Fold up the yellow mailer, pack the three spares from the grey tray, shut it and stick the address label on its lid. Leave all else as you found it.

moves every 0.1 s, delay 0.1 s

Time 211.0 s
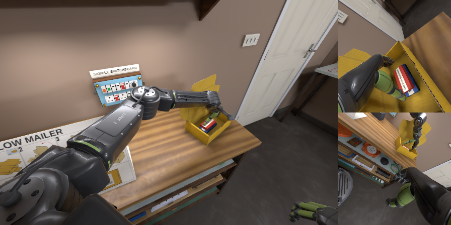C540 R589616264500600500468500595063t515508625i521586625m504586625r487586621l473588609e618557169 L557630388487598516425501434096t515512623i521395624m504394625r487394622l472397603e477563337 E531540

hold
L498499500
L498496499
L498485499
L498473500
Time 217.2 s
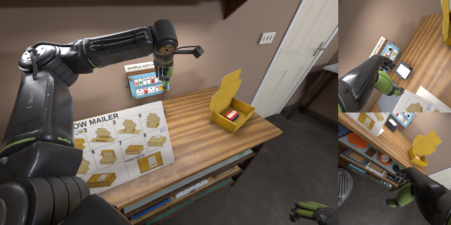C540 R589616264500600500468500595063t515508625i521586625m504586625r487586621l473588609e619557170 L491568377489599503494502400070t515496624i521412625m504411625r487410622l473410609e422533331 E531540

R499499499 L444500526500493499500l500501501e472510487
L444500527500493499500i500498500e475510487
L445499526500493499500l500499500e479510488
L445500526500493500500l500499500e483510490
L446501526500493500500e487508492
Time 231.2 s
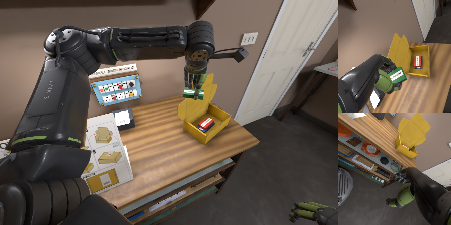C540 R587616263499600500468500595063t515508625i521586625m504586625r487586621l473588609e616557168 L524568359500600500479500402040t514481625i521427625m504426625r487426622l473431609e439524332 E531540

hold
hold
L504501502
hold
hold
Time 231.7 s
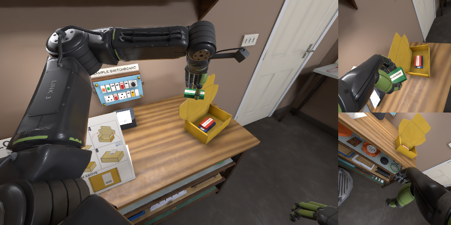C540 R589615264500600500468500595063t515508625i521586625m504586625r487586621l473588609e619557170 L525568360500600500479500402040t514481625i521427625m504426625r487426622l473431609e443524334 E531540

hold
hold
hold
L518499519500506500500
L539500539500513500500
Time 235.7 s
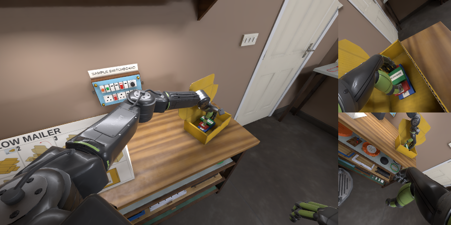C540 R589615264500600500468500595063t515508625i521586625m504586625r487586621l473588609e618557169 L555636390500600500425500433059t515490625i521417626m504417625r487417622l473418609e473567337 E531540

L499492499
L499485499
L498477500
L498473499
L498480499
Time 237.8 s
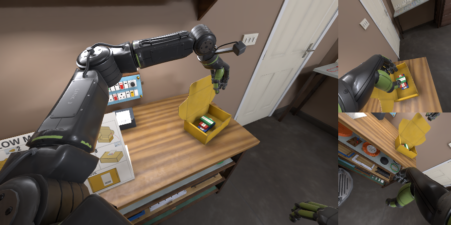C540 R589615264500600500468500595063t515508625i521586625m504586625r487586621l473588609e618557169 L548569366517598489432503427028t515474624i521432625m504432625r488431622l473430609e449534338 E531540

L482499443495497495500e473496495
L485501452496498496500
L488501464497499498500
L493501481
L498500494499500500500
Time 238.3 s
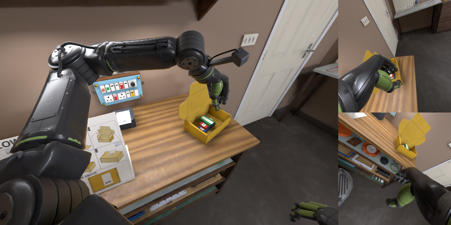C540 R589615264500600500468500595063t515508625i521586625m504586625r487586621l473588609e619557170 L541568341524596484436503423028t515474624i521432625m504432625r488431622l473430609e436532336 E531540

hold
hold
hold
B501497503
B503492508
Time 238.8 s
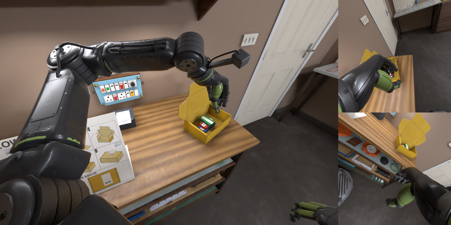C540 R589615264500600500468500595063t515508625i521586625m504586625r487586621l473588609e618557170 L540568337524595482436502423028t515475624i521432625m504432625r488431622l473430609e436532335 E531540

B505487515
B507481521
B509476526
B512471531
B514466537
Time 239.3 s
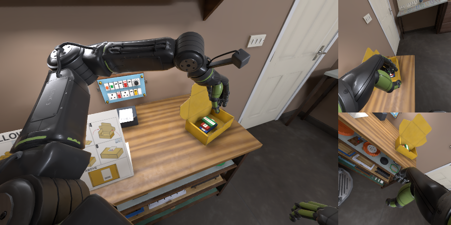C540 R589615264500600500468500595063t515508625i521586625m504586625r487586621l473588609e619557170 L540568338525595482436502423028t515475624i521432625m504432625r488431622l473430609e437532335 E531540

B515462542
B517458547
B519454552
B521450556
B522448558
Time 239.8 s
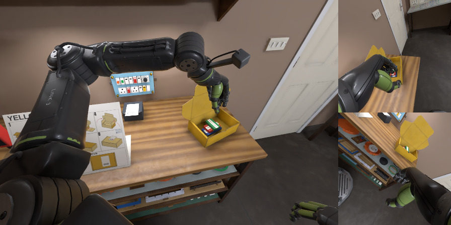C540 R589615264500600500468500595063t515508625i521586625m504586625r487586621l473588609e619557170 L540568338525595482436502423028t515475624i521432625m504432625r488431622l473430609e437532336 E531540

B524444562
B525442564
B525441566
B526440568
B527438569
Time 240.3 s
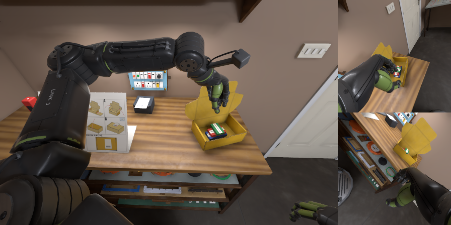C540 R589615264500600500468500595063t515508625i521586625m504586625r487586621l473588609e619557170 L540568338524595482436502423028t515475624i521432625m504432625r488431622l473430609e436532336 E531540

B527438570
B527438570
B527438569
B526439568
B526440567
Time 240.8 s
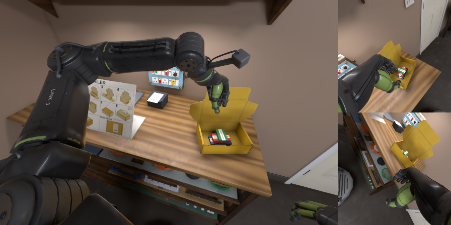C540 R589615264500600500468500595063t515508625i521586625m504586625r487586621l473588609e618557170 L540568338524595483436502423028t515475624i521432625m504432625r488431622l473430609e436532336 E531540

B525442565
B524444562
B523447559
B521450556
B519454552
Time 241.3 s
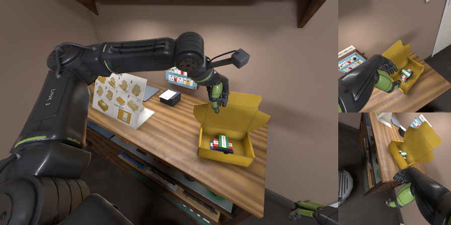C540 R589616264500600500468500595063t515508625i521586625m504586625r487586621l473588609e618558170 L540568338524595482436502423028t515475624i521432625m504432625r488431622l473430609e436533336 E531540

B518457548
B516461543
B513466538
B511471533
B510475527
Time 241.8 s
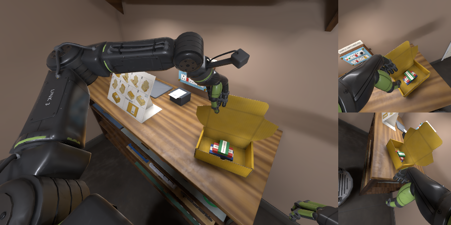C540 R588616264500600500468500595063t515508625i521586625m504586625r487586621l473588609e618558170 L539568338524595482436502423028t515475624i521432625m504432625r488431622l473430609e435533336 E531540

B508480521
B505486516
B503492510
hold
hold
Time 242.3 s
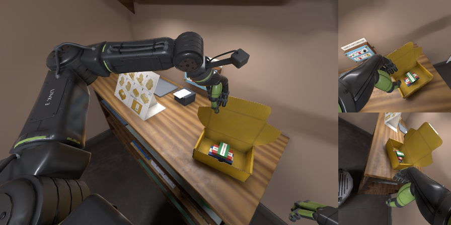C540 R588616264500600500468500595063t515508625i521586625m504586625r487586621l473588609e617557170 L539568338524595482436502423028t515475624i521432625m504432625r488431622l473430609e435533336 E531540

hold
hold
hold
E499501
E482503
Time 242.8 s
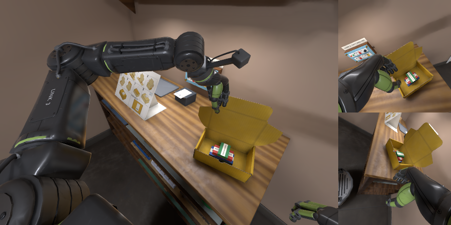C540 R589615264500600500468500595063t515508625i521586625m504586625r487586621l473588609e619557170 L540568337524595482436502423028t515475624i521432625m504432625r488431622l473430609e436532335 E531540

E455508
E431512
E426513
E444509
hold
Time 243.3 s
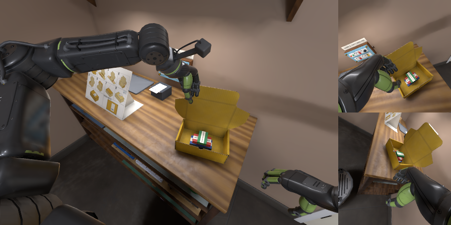C542 R580615281500600500450500587063t515508625i521586625m504586625r487586621l473588609e628557194 L518567344527595487452502412028t515475624i521432625m504432625r488431622l473430609e417532322 E520542

hold
hold
hold
hold
hold
R503487521499507505500i500498500m500498500r500497500l500499500 L475512510499498496500
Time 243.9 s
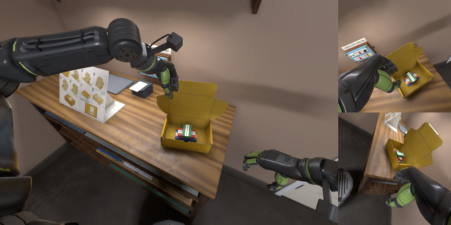C544 R572614293500600500438500578063t515508625i521586625m504586625r487586621l473588609e631556214 L501567346529595492466502406028t515475624i521432625m504432625r488431622l473430609e404531309 E512543

R506475544497514510500t500510500i500488500m500488500r500488500l500489500 L451526520498496493500
R505471553496516512500i500488500m500488500r500488500 L440533525497495491500
R505471553497516512500t500510500i500488500m500488500r500488500l499491499 L442532527497495491500e464526471
R507472551498516512500t500510500i500495500m500495500r500495500l499492499 L449528533497495492500
R508472550498516512500t500505500i500495500m500495500r500495500l500496500 L462522539497495492500
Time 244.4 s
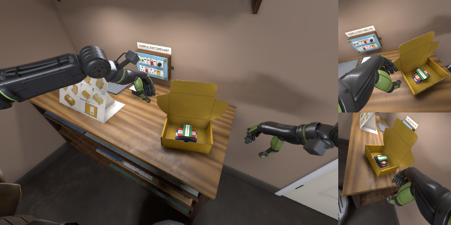C544 R575602317480598497460495592039t515518625i521572625m504572625r487572621l473576609e632564229 L476581358542590490474502404028t515475624i521432625m504432625r488431622l473430609e387544297 E512543

R508474550497516512500t500505499i500496500m500496500r500497500l500496500 L491511547497494492500
R506474551497516512500t500504499i500498500m500498500l500498500 L518501550498494492500
R504476553497516512500t501511498i500495499m500497499e487500542 L528506541498496493500
R500479553498516512500t500503500i500498500m500499500e484499542 L525516526499497495500e525505522
R492486551498516512500t500499500i500501500e481502540 L523525509
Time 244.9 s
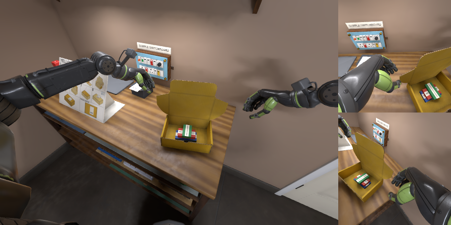C544 R576588346458591500491495599022t515529624i521566625m504567625r487569621l472571609e625568251 L477588382555583490483500402028t515475624i521432625m504432625r488431622l473430609e393550304 E512543

R486495549498516511500i500502501 L524529498
R486507539498513509500i500501500m500501500 L521528494500499500500
R488516526499510507500 L515519496
R484527514500506504500 L508509497
R478533506 L503502498
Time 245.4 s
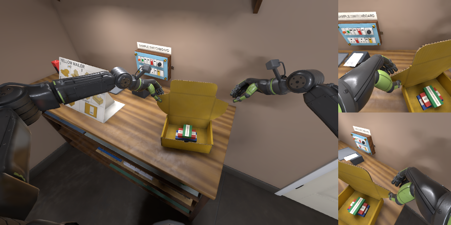C544 R569590368443582508515500599026t515526624i521567625m504568625r487569621l472571609e616571268 L488601382556582491484500401028t515475624i521432625m504432625r488431622l473430609e400554309 E512543

R480529502
R485519500
R492510499
R497503499
hold
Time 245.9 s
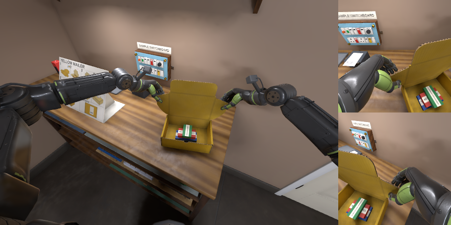C544 R561602370443582509516500599026t515526624i521567625m504568625r487569621l472571609e612577270 L488602382556582491484500401028t515475624i521432625m504432625r488431622l473430609e401554310 E512543

hold
hold
hold
R500498499
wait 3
Rt500504500i500495500m500495500r500495500l500495500 Lt500496500i500504500m500504500r500505500l500505500
hold
Ri500495500m500495500l500495500 Li500505500m500504500r500506500l500505500
Rt500503500i500495500m500495500r500495500l500495500 Lt500497500i500505500m500504500r500506500l500506500
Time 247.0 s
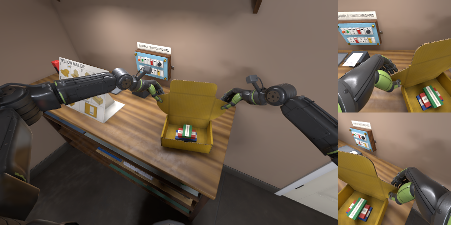C544 R561602370443582509516500599020t515529624i521564625m504565625r487565621l472567609e612577270 L488602382556582491484500401022t515472624i521435625m504435625r488435622l473433609e401554310 E512543

Ri500495500m500495500l500495500 Lt499497500i500505500m500504500r500506500l500506500
Rt500503500i500495500m500495500r500495500l500495500 Li500505500m500504500r500506500l500506500
Rt500503500i500495500m500495500r500495500l500495500 Lt500497500i500505500m500504500r500506500l500506500
Rt500503500i500495500m500495500r500495500l500495500 Lt500497500i500505500m500504500r500506500l500506500
Rt500503501i500494500m500495500r500495500l500495500 Lt500496500i500505500m500504500r500505500l500505500
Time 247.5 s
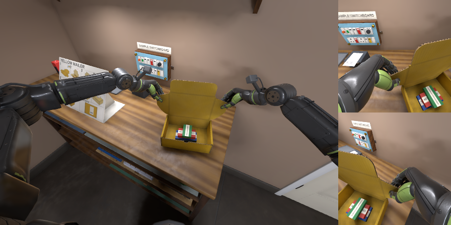C544 R561602370443582509516500599009t515533624i521557626m504557625r487558621l472560609e612577270 L488602382556582491484500401012t515468624i521442625m504440625r488444622l472442610e401554310 E512543

Rt500504501i500495500m500495500r500495500l500495500 Lt500496500i500505500m500504500
Rt500504500r500496500 Lt500496500i500505500m500504500
Rt500507500 Lt500498500m500505500
Rt500506498i500496498m500499499r500495500l500495500 Lt500499500i500502499m500499500r500501499l500503500
Rt501511496i499493497m500497498r500495500 Lt501494498i500504498m500500499r500502499
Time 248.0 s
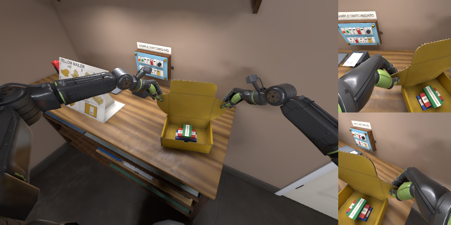C544 R561602370443582509516500599001t515536625i521552626m504552626r487552622l472553609e612577270 L488602382556582491484500401002t515464624i521448626m504447625r488448622l472447610e401554310 E512543

Rt501515493i499491496m500496497r501497499 Lt501488496i499506497m500500499r500502499
Rt501516494r501497499 Lt502484495m500502499
R500499498 L500499498t501485495
R500498496m501497499r500498499 L500499496t501484495i500507498m500503500l500502500
R500499495r500497499 L500499495r500502499
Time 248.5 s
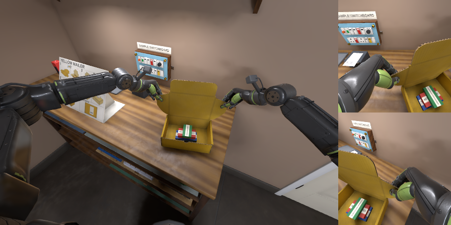C544 R561602370443582509516500599000t515537624i521550625m504551624r488550622l472549609e612577270 L488602382556582491484500401000t515463624i521450625m504448624r487449621l472450610e401554310 E512543

R500499496i499491497 L500499495
R499499494500505500500 L500500494500495500500
R496500491500514500500e502502497 L501501491501486500500e496505497
R494501488500520501500e504502493 L502501488501480499500e496509497
R492501487501522501500 L503501487502478499500
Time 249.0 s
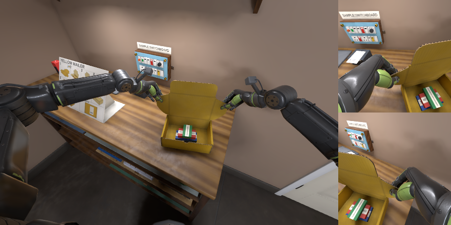C544 R561602367445582515526499597000t515537624i521550626m505550625r487549622l472549609e614578268 L488602379557582497494500400000t515462624i522449626m504448625r487449622l472452610e399554308 E512543

R491501489501522501500r501496498 L505501487502477499500
R490502490501522501500 L506501487501476498500t502487495m501503498r501504498
R489502490500522501500 L507500487501477498500
R488502490500523501500 L508500487502478498500
R488502490501523501500 L508500487502477498500e523504514
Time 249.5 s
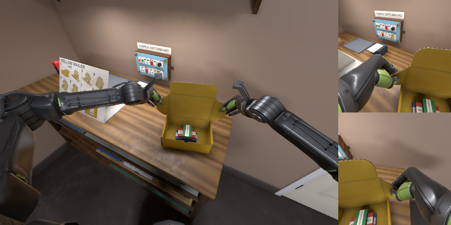C544 R559602363456581539563497577000t515537624i521550626m505550625r487549622l472549609e613582267 L488602375554581523536503407000t515462624i522449626m504448624r487448621l472452610e401559310 E512543

R489502490501522501500e480509518 L508499487501477498500i498509496r501502499
R486503489503519501500e480509516 L511500484503481499500
R479505486506512500500e482513510 L516503480507488498500
R474508485510505499500e484516505 L520505478511494497500
R473510487512501498500m500499500e486517502 L522507480513498498500t501489496r500499500
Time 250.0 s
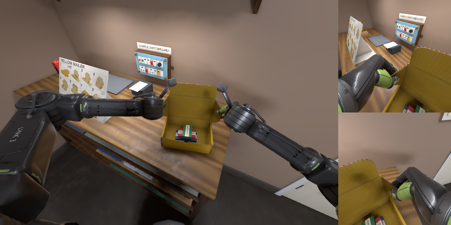C544 R553602358473577558587494549000t516538624i521553626m505550625r488546621l472549609e604588274 L492603368544577546567506426000t515461624i521446626m504449624r488450620l473452610e413562316 E512543

R476513488514499498500t498513495e490518496 L519510482516501498500e518524503
R481518485519498497500e495522487 L513515481520503497500t497490497e509537495
R484521484521497496500t496512495m500496498e499522481 L509518480521504496500t497488496m500501500e504544490
R487520487518495497500e501518482 L507517483519505496500e501539488
R489519490515494497500e501514484 L507516486517506497500e499532487
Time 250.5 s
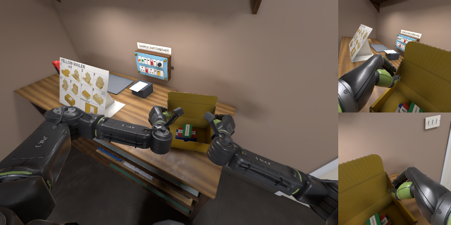C543 R547607351481555581588473539000t521541623i520560628m504551626r488545620l472549609e601597270 L496608360544556570571527435000t521459623i520439628m504448624r488449620l473452610e420578317 E512543

R490519491514494496500e500512486 L507516487516506498500e499530487
R491520490516494496500e499513486 L505517487517506498500e499531484
R492524489519495496500e496515486 L503520487520505498500e499535479
R495522490517495496500 L502519488518505498500e499531479
R499515493509496498500 L499512492511504499500e495518485
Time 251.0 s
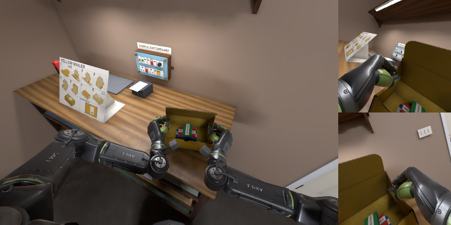C544 R546615346481527595584455529000t521541623i520560628m504551625r488545620l472549609e601605261 L495616355547528584570545445000t521458623i520438628m504448625r488449620l473452610e418595307 E512543

R501508496 L498505495e494507492
R499504498500497499500 L501501497501503500500
hold
hold
Rt497510497i500486496m500497499
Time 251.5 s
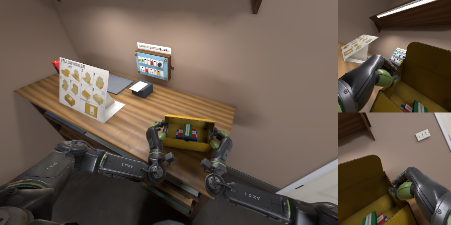C544 R547618344479517596583451527000t521541623i521559628m504551625r488545620l472549609e601606259 L493619353550518585570549448000t520458623i520440628m504448625r488449620l473452610e417600303 E512543

Rt499504499i500495499m500499500
R498502498t500499500i500501500m500501500r500501500l500501500
Rt500497500i499503500m500503500r500503500l500503500 Lt499490496
Rt499495500i499504500m500506500r500506500l500505500
Rt497482501i499514498m500518501r499522501l499521501
Rt495469500i500525495m500528500r499534502l500526501
Rt496464500i500538492m500530500r500536501l500532500
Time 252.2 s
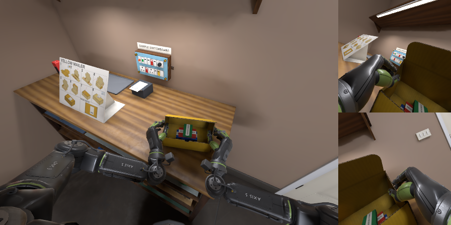C544 R547618343478518596582451528014t520533624i520565629m504559626r488554621l472557610e602606258 L493619353550518585570549448000t521458623i520440628m504449625r488449620l473452610e417600303 E512543

Rt497468499i501537495m500530500r501531502l500530495 L500500499
Ri501522499m500522500r501524500l499525492
Rt499488498i501506501m500518499r500517499l501515493
Rr500510498
Rl500506497
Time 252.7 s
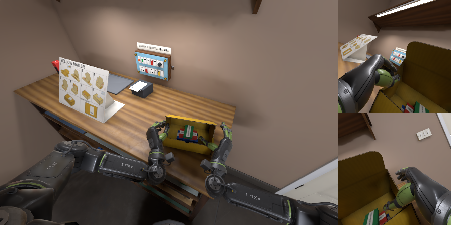C544 R547619343478519596582451529096t516491624i521609623m504601626r488602623l472599605e601606258 L494619353551519584569549447000t521459623i521441628m504450624r488449620l473452610e417600303 E512543

hold
hold
Lt499488495i499516495
hold
hold
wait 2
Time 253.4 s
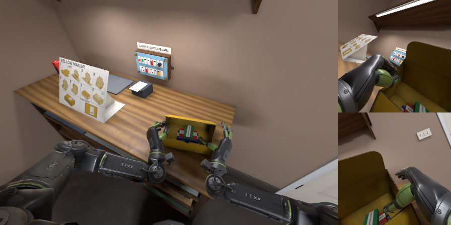C544 R547619344478519596582451529096t515488623i521607624m504606625r488606622l472604602e601606258 L494619353551519584569549447000t521459623i520442628m504450624r488449620l473452610e417600303 E512543

R500499498
hold
R500499496
R497498480
R497498462
R515497466e518494479
R534496481500500499500i500499500e528481480
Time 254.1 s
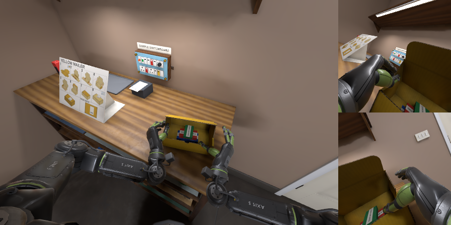C544 R546619335478519596582451529096t516488623i521607624m504606625r488606622l472604602e603607254 L494619352551519584569549447000t521459623i520442628m504450624r488449620l473452610e417600303 E512543

R516485483497500489500e521483489
R482472478494499478500e504494503
R460465481493499473500e489503517
R454465488493500471500e478507528
R452465495493499471500e469511533
